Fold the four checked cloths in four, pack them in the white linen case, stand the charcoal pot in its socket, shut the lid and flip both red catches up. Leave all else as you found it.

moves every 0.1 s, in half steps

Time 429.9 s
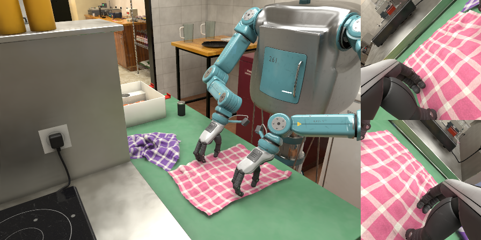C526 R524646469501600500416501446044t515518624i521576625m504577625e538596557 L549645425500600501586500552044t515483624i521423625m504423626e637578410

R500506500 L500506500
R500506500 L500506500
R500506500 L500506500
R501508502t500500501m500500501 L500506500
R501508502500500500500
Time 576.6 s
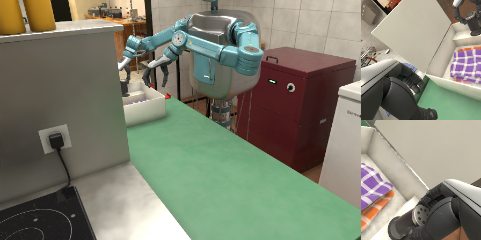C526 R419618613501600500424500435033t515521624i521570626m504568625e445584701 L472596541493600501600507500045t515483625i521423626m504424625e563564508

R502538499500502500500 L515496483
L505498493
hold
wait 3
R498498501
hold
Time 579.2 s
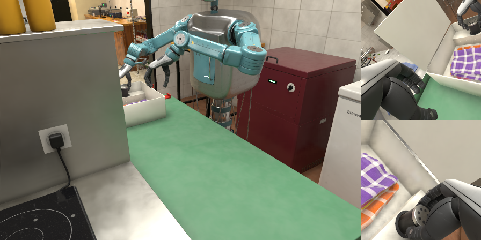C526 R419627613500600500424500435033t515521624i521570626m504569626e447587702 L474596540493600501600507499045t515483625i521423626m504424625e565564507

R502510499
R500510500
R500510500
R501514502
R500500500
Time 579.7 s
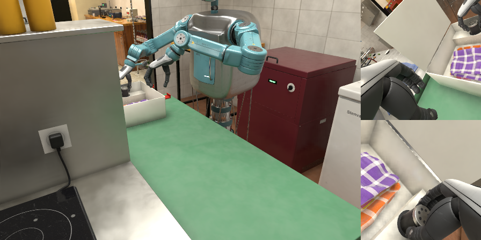C526 R419628613499600500424499435033t515521624i521570626m504569625e448588702 L474595540493600501600507499045t515483625i521423626m504424625e565564507

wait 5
Rt501507499i500495499m500498500
Rt500501500i500500501m500499500
Rt500499500i500501500m500501500
Rt500498500i500501500m500502500
Rt500498500i500502500m500503500
Rt500497500i500503500m500503500
Rt500492500i500509499m500510499
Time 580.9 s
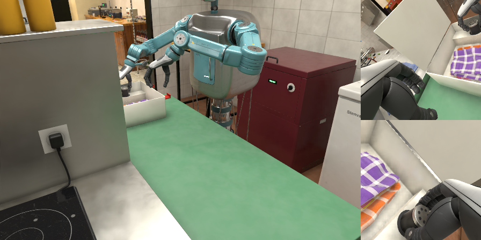C526 R419628613500600500424500435040t515518624i521573626m504572626e448588702 L474596540493600501600507499045t515483625i521423626m504424625e565564507

Ri500510499m500510499
hold
Ri500503500
hold
hold
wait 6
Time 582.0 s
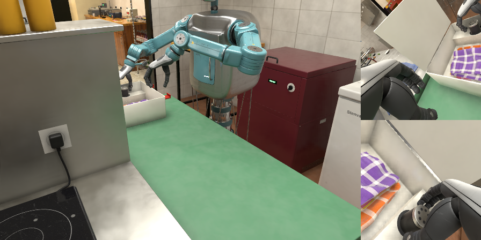C526 R419628613500600500424500435056t515511624i521582625m504582625e448588702 L474596540493600501600507499045t515483625i521423626m504424625e565564507

R500478500
R500456500
R502444499
R502446499500498500500
R501446502500490500500
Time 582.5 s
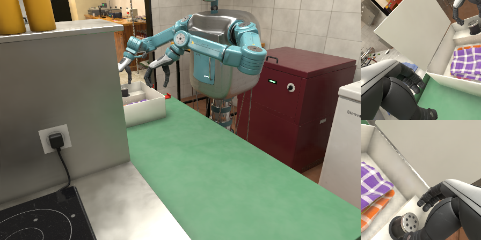C526 R419616613500600500425500434056t515511624i521582625m504582625e445584701 L474596540493600501600507499045t515483625i521423626m504424625e565564507

R504446505500484500500
R505446506499480498500
R507446509499480498500
R507448512500480500500
R508452514500482500500
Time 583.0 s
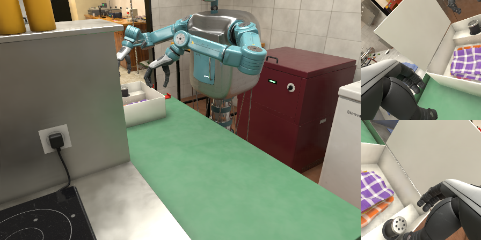C526 R421602616500600499438499422056t515511624i521582625m504582625e444578703 L474596540493600501600507499045t515483625i521423626m504424625e565564507

R505470509502488499500
R502488503
hold
hold
hold
B496498500
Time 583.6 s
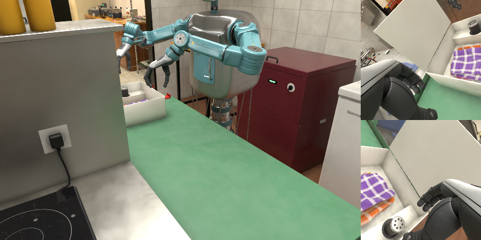C526 R421599616500600500440500420056t515511624i521582625m504582625e443576704 L474596540493600501600507499045t515483625i521423626m504424625e565564507

B486492500
B473484500
B462478500
B457475500
B460477500
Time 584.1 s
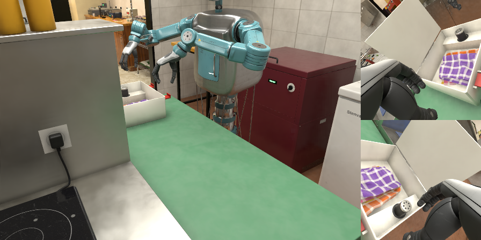C526 R430599632500600500440500420056t515511624i521582625m504582625e452576720 L482595556493600501600507499045t515483625i521423626m504424625e574564523

B469482500
B482489500
hold
hold
hold
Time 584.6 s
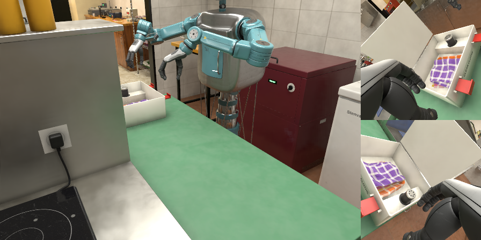C526 R435599641500600500440500420056t515511624i521582625m504582625e457576729 L487596565493600501600507499045t515483625i521423626m504424625e579564532

hold
hold
hold
hold
R500496500 L500496500
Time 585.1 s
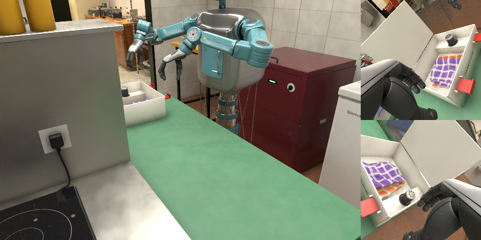C526 R435599641500600500440500420056t515511624i521582625m504582625e456576729 L487596564493600501600507499045t515483625i521423626m504424625e579564532

R501482502e506496495 L501482502e498506507
R501462502e513488490 L501464502e497502512
R501450502e514476489 L503452500e497492515
R502450499e511470489 L500448500e494486515
R499454498e511470489 L499452498e494484515
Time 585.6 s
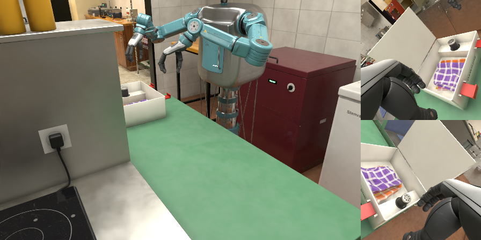C526 R435589641500600500440500420056t515511624i521582625m504582625e459571727 L487586565493600501600507499045t515483625i521423626m504424625e578562535

R499462498e513474490 L499462498e497484515
R500478500e512484493 L499478498e498494514
R500494500e509500495 Le497506510
L498502501
hold
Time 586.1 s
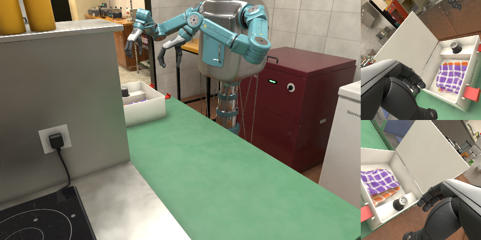C526 R435584641501600500440501420056t515511624i521582625m504582625e461568725 L487581564493600501600507499045t515483625i521423626m504424625e577561538

R500498500
hold
Rt500503500i500498500m500498500 L499496498t500496500i500503500m500502500
R502496496500502500500t500506500i500492500m500493500 L482478494500496503500i500502500m500501500
R505490491498504501500i500495500m500495500 L463458489499492506500t500490498i500506499m500503499
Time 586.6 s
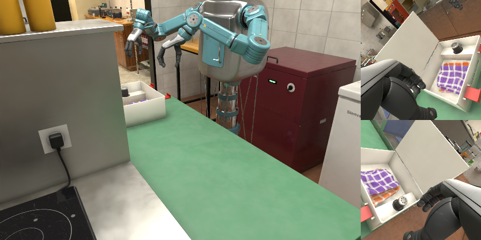C526 R435584641500600500440500420051t515513624i521580625m504579625e461568724 L486579564492600501600508500040t516481625i521425626m504425625e576561538

R507486487497506502500t500505500i500495500m500495500 L450448486499488506500t500499500i500501500m500501500
R507488487497506502500t500504500i500495500m500496500 L449448487499488506500t500494499i500505499m500503499
R507488487498506501500t500504500i500496500 L448450485498488507500t500503500i500500501m500501500
R507488487498506501500t500499500i500499500m500501500 L448454485498488507500t500502500
R507486487498506501500t500504499i500497499m500499500 L445458485499488508500m500500501
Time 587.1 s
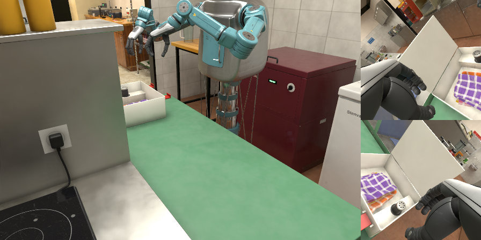C526 R437581637499600498436498423039t515519624i521573625m504574625e460567721 L472566560487599499599513510035t515477624i521428626m504427625e562555541

R507488487498506501500t500501500i500499500 L445462485499490508500
R507488487497506502500t500503500i500498500m500499500 L445468485498490507500i500500499
R509488485497506502500t500507500i500496500m500498500 L443474486498488507500
R509488485498506501500t500501500i500500501m500500501 L442478485498488507500
R507488487500506503500i500502500 L441482483498488507500
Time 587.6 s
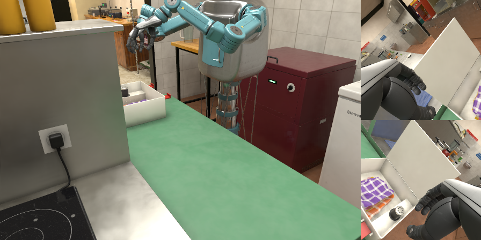C526 R439577634497600496432495427032t515524624i521569625m504572625e460567716 L457558556482598496596519520036t515478624i521428625m504427626e551550546

R506488485500506503500i500503500 L439488484498488507500
R505488483498506501500 L438490486499486506500
R502488483498506501500t500499500m500499499 L436492484498486504500
R502490483498504501500 L436492484498486504500
R501490482498504501500 L435492485498486504500
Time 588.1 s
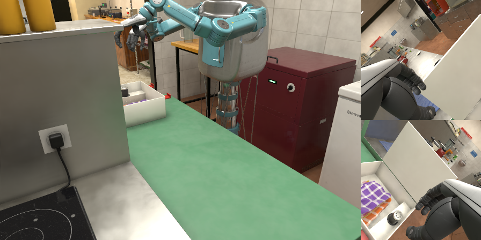C526 R440574629495600495428493431036t515522624i521572625m504572625e459566711 L440555551479597493592523531036t515478624i521428625m504427626e538544555

R502488480498506501500 L432494485498486504500
R501488479497506502500 L431496483498486504500
R500490480497506502500 L432498485498488504500
R500494487 L454498490498492504500
hold
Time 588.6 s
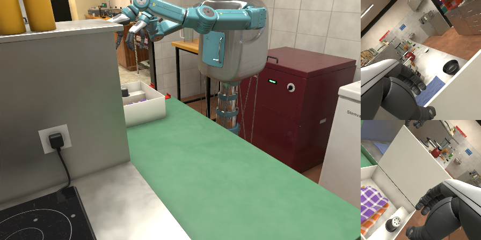C526 R440572625494600494425491435036t515521624i521572625m504572625e459564706 L424554548477597490588525541036t515478624i521428625m504427626e525533572

hold
hold
hold
R498500501
hold
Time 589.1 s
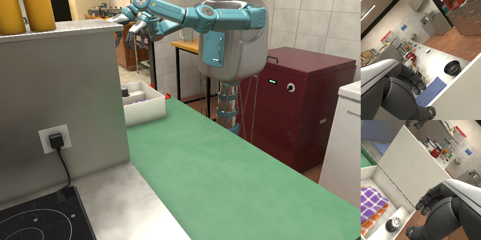C526 R440572625493600494425491434036t515521624i521572625m504572625e459564706 L423554547477597489587526541036t515478624i521428625m504427626e525534572

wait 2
R497502500
hold
R500500500
hold
L500502500t500497501i500503501m500505500
L499506498t500496501i500504501
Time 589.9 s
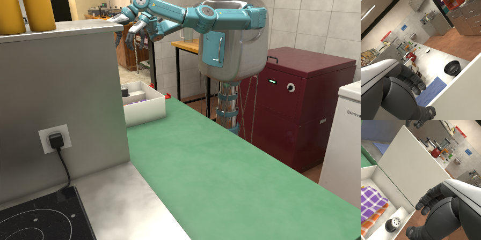C526 R440572624493600494425491434036t515521624i521572625m504572625e459564706 L424554547477597489587526541034t515478624i521428625m504428626e525534572

L496510498t500496500i500505500m500505500
L497512500t500497499m500502499
L497512500t500493498i500506498m500503499
L498512497t499500500i500501500m500501500
L496512498t500497500i500502500m500501500
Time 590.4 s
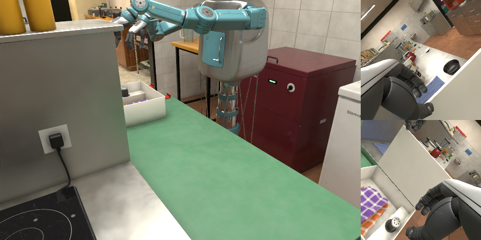C526 R440572624493600494425491434036t515521624i521572625m504572625e459564706 L423557547477597489588526541021t515471624i521436625m504434625e525535572

L497510500t500494499i500504499m500502499
L497510500t500501500i500499500m500499500
L498512497t500503501m500499501
L498512497
L497510500
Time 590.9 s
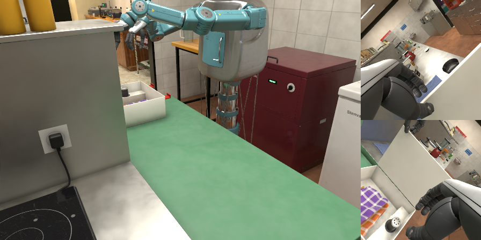C526 R440572624493600494425491434036t515521624i521572625m504572625e459564706 L422560547477597489587526541023t515472624i521434625m504434626e525536573

L497510500
L497512500
L496512498
L496512498
L497510500
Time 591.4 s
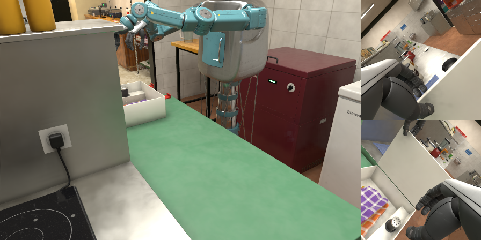C526 R440572624493600494425491434036t515521624i521572625m504572625e459564706 L421563546476597489587526541024t515473625i521434625m504434626e524536575

L499512498
L498512497
L496512498
L497508500
hold
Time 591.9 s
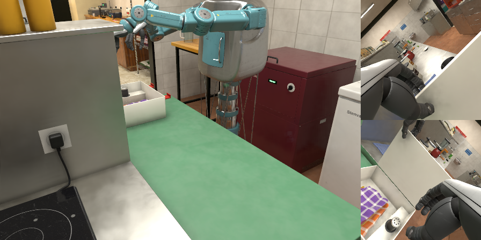C526 R440572624493600494425491434036t515521624i521572625m504572625e459564706 L420566546477597489587526541024t515473625i521434625m504434626e523537576

hold
hold
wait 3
L499500498
hold
hold
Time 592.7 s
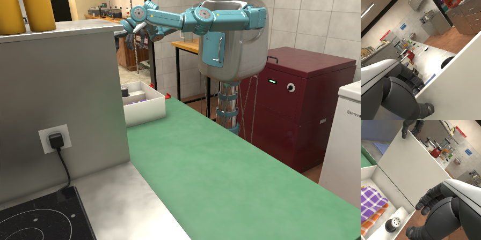C526 R440572624493600494425491434036t515521624i521572625m504572625e459564706 L420566546477597489587526541024t515473625i521434625m504434626e523536576

hold
L501500502498500501500
L505500503
L509502505498498501500
L512502506500498503500
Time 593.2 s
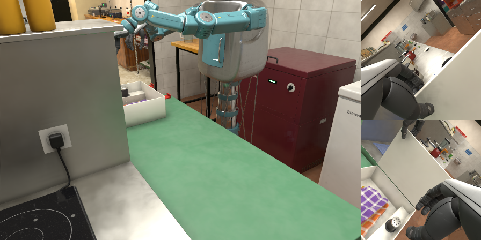C526 R440572624493600494425491434036t515521624i521572625m504572625e459564706 L422566547476596488587527541024t515473625i521434625m504434626e525539573

L512502509500500503500
L511500507500500503500e517514474
L511502507498500501500
L511502507498500501500
L511500507500500503500
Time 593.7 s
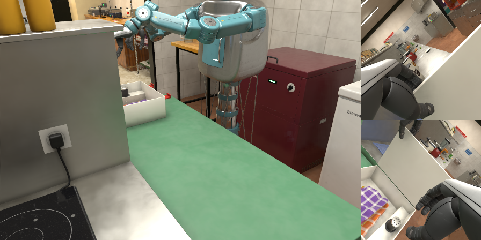C526 R440572624493600494425491434036t515521624i521572625m504572625e459565706 L424566548473595487586530541024t515473625i521433625m504434626e529544566

L511502507500500503500
L511502507500500503500
L511502507
L511502507498500501500
L512502506497500502500i500501500
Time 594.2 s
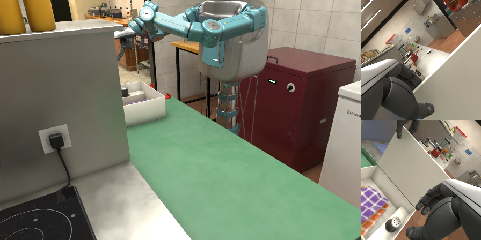C526 R440572624493600494425491434036t515521624i521572625m504572625e459565706 L427566550471595486585532541024t515473625i521433625m504434626e532548563

L511502507
L509502505500502503500i500502500
L509502505500500503500
L512502506500500503500
L511500507
